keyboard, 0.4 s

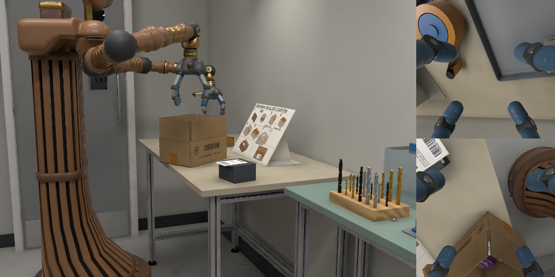R -72 138 1855, 0 100 0, -71 0 70, 132, tips 0 -76 179, 75 0 179, 0 76 179, -75 0 179. L 38 291 2737, 11 94 -32, -67 31 68, 98, tips 0 59 179, 59 0 179, 0 -58 179, -59 0 179. Base. Camera 467, 0 16 99, 100 0 0

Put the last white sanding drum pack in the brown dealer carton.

L> d15 f53 w57 k3 q16 j6
